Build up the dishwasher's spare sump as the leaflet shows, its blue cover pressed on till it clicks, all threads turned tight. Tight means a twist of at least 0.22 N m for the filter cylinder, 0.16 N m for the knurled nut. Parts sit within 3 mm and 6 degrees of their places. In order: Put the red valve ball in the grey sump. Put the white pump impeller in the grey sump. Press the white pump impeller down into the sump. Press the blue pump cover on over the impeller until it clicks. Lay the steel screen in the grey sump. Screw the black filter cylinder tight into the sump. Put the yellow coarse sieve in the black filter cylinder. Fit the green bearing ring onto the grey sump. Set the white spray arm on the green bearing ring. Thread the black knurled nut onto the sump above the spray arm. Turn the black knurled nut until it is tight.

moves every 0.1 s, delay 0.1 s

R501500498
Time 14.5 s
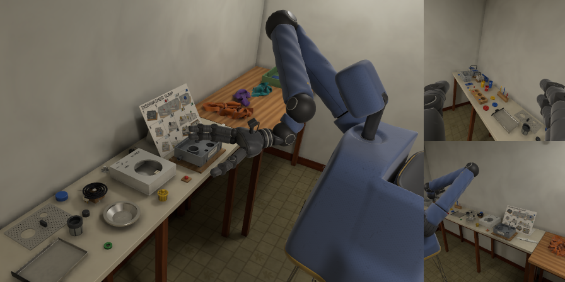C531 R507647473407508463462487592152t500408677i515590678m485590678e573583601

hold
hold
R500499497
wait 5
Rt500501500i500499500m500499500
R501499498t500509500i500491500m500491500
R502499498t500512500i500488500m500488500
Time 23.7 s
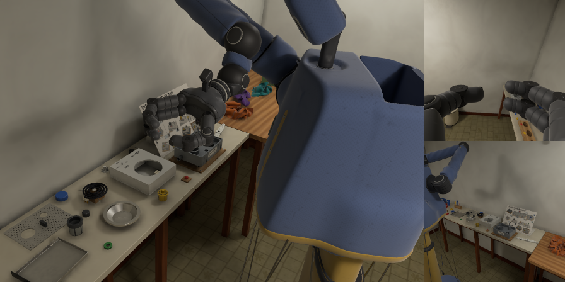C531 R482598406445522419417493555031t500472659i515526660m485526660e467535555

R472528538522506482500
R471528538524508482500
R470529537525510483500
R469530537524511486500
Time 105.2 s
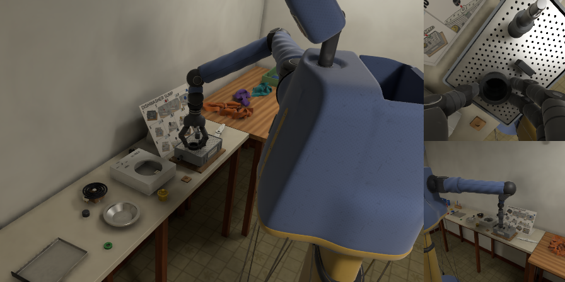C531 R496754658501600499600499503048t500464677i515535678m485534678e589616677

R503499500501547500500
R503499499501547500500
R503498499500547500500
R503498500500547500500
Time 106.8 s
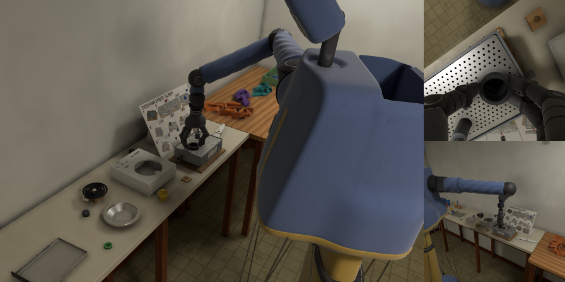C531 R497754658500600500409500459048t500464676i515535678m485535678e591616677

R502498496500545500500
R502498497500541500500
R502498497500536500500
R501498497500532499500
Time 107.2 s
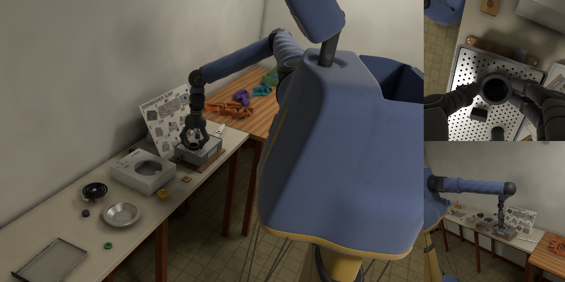C531 R497754658500600500405500533048t500465676i515536678m485536678e591616677

R502498499500528499500
R503499501500524500500t500516496i500487496m500481495
R503499500500520500500
R502499499501516500500
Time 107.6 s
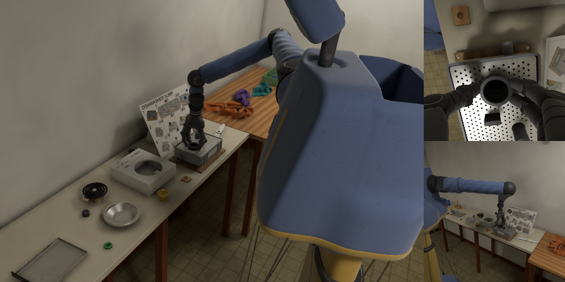C531 R497754657501600500426501567048t500465676i515535678m485537678e590617677

R503499500501510500500
hold
R504498501500503499500
hold
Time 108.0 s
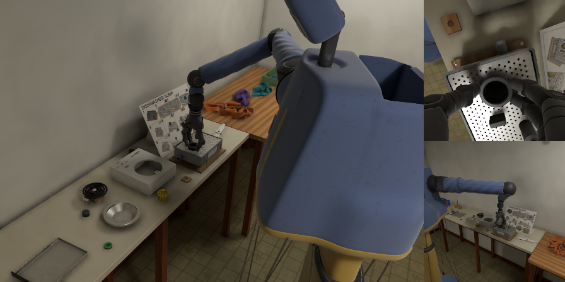C531 R496755657500600500435500576048t500465676i515534677m485538678e590617677

hold
Rt500512497i500491498m500486497
Rt500504499i500497499m500495499
Rt500499500i500501500m500501500
Rt500498500i500502500m500502500
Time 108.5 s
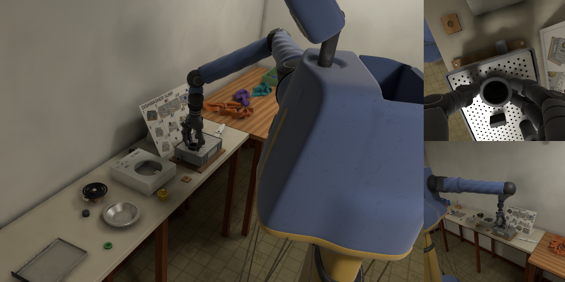C531 R496754657501600500436501577049t500465676i515534677m485538678e589617677

Rt500497500i500502500m500503500
Rt500496500i500502500m500504500
Rt500493500i500504500m500505500
Ri500504500m500501500
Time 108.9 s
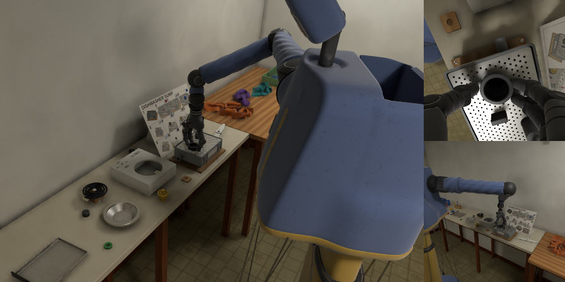C531 R497755657501600500437501578056t500462676i515539678m485541678e590617677

Ri500504500
Ri500502500m500499500
hold
hold
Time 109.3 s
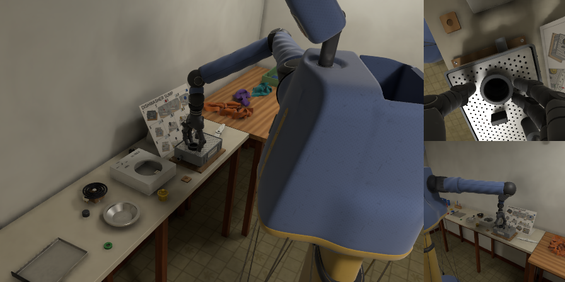C531 R497755657501600500437501578064t500456676i515543678m485543678e590617677

R500488495t500504500i500496500m500496500
R498478489501498501500t500512500i500488500m500488500
R493480474504489503500m500488500
R489490459509480506500t500512500i500488500m500488500
R485497449514474509500t500510500i500489500m500489500
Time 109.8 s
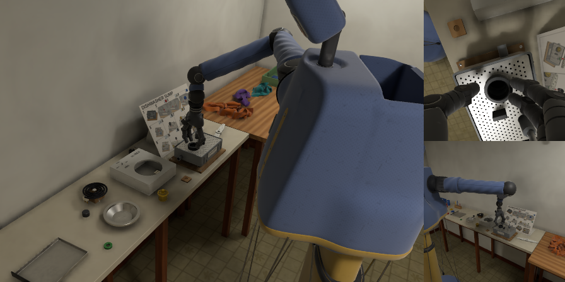C531 R495749652499600502432497573047t500465677i515535678m485534678e590616677

R484500447517472512500t500509498i500494499m500494499
R485501446518471513500t500502500i500498500m500498500
R486501446519471513500t500506498i500496499m500495499
R486501445517471509500t500516494i500487496m500487496e467516497
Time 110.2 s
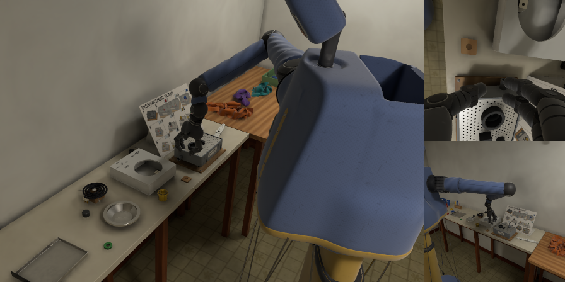C531 R489748634482596520413475542028t500475676i515526677m485525678e581620677

R484501443513471504500t500502500i500499500m500498500e461516495
R481500443505470494500t500509498i500493499m500493498
R480500445498471483500t500490504i500505503m500506503
R480499448494472478500m500505502
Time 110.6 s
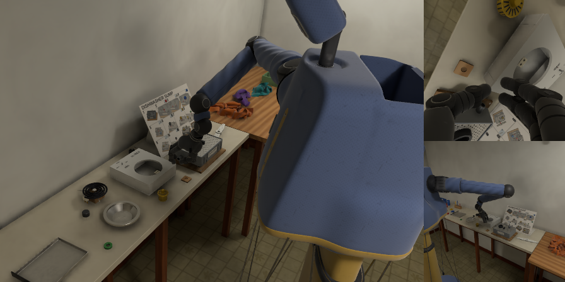C531 R481749611462588527408462495013t500483673i515520676m485518676e562628675

R481500450493472476500e442502484
R483499452494473478500e440501480
R484500455495475481500
R488506465497481487500
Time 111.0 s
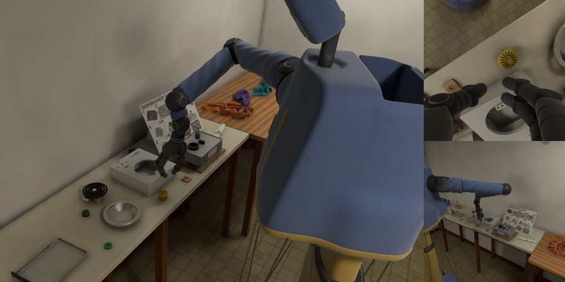C531 R471750586487599506413491452025t500475676i515523678m485523678e535630668

R493511477498487493500
R498508489499494497500
hold
R501499499
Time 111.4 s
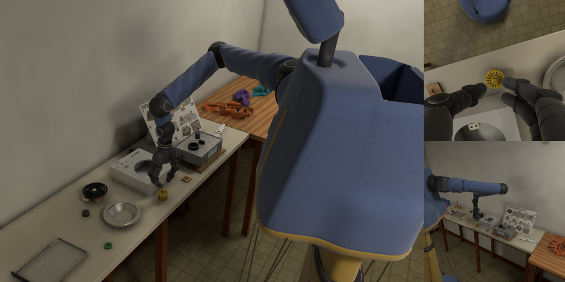C531 R467754575499600501424500435026t500475676i515523678m485523678e521633661

hold
hold
hold
R501505500499500499500
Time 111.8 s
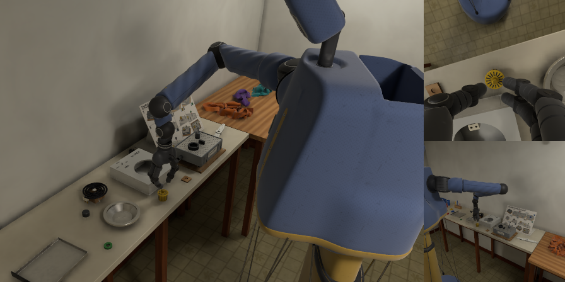C531 R467754575499600501424500435026t500475676i515523678m485523678e521633661

R501512501
R501518502
R501519501
R502516500500500500500
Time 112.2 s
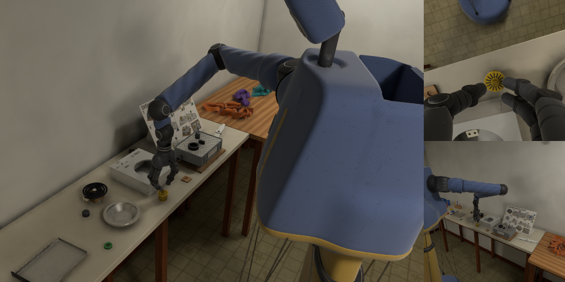C531 R467758576500600500424500435026t500475676i515523678m485523678e521636661

R501511499e500504499
R501506499
hold
hold
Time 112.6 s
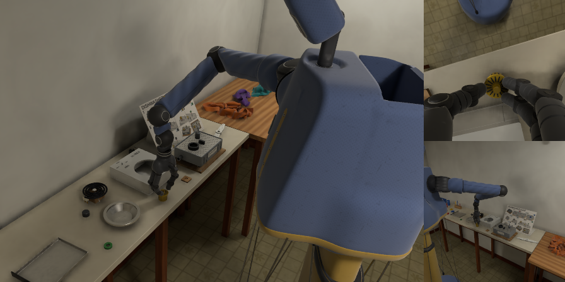C531 R467765576501600500424500435026t500475676i515523678m485523678e521638660

hold
Rt500504500i500495500m500495500
hold
Rt500505500i500495500m500495500
Rt500504500i500494500m500494500
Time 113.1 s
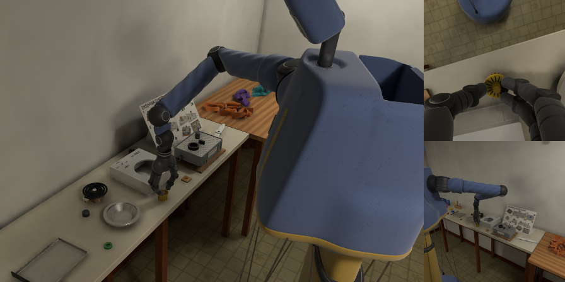C531 R467765576500600500424500435020t500478676i515520678m485520678e521638660

Rt500504500i500495500m500495500
Rt500504500i500494500m500494500
Rt500504500i500494500m500494500
Rt500504500i500494500m500494500
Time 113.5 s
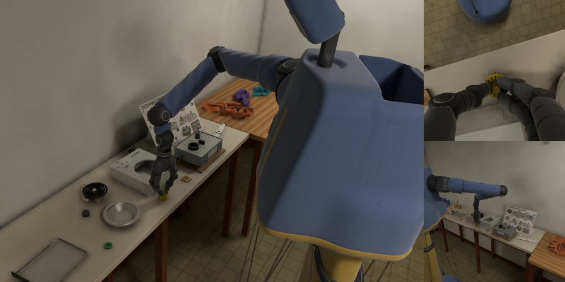C531 R467765576500600500424500435011t500482676i515515678m485515678e521638660

Rt500504501i500494500m500494500
Rt500504500
Rt500502499i500498499m500498499
Rt500504497i500496497m500496497
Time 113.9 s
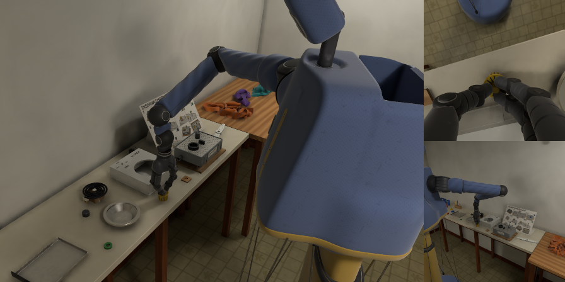C531 R467765576500600500424500435001t500486677i515509679m485509679e521638660

Rt500505497
Rt500506498i500495498m500495498
hold
hold
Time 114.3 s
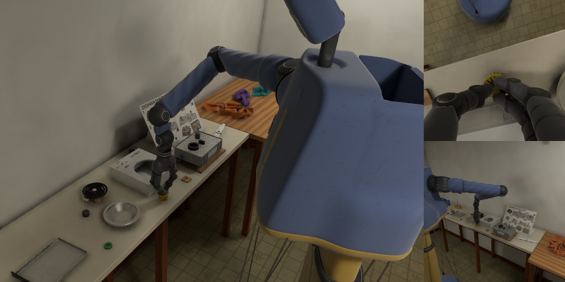C531 R467765576500600500424500435000t500487676i515508677m485508677e521638660

R501491499
R501482499
R501474498
R500469498
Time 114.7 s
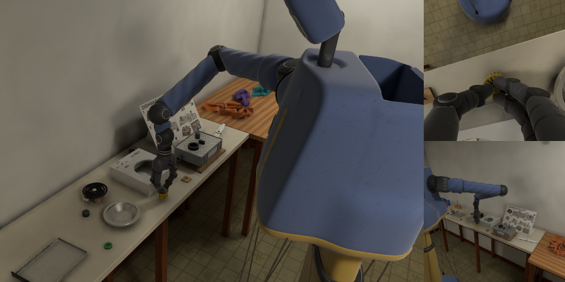C531 R467763576500600499424500435000t500487676i515507678m485508678e522637661

R501470499e503485504
R501475500e500480503
R501485499
R500494498
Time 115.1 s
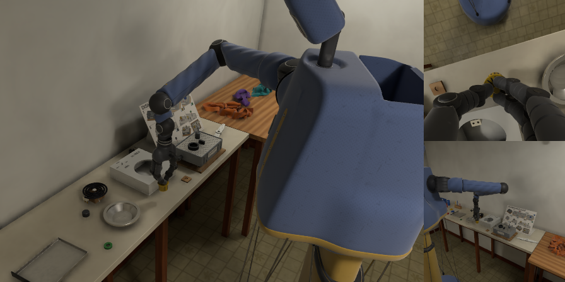C531 R467750576500600500424500435000t500487676i515507678m485508678e522630662

hold
R501499499
hold
hold
